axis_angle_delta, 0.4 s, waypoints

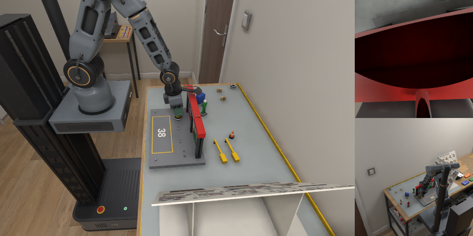R 415 -25 80, 18 1 -98, 3 -100 0, 32. Base. Camera 375 -661 609, 4 74 -67, 100 -5 1

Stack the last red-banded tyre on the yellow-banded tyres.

position: 0.0 0.0 0.0; gripper: 4.3
base: 0.0 0.0 0.0
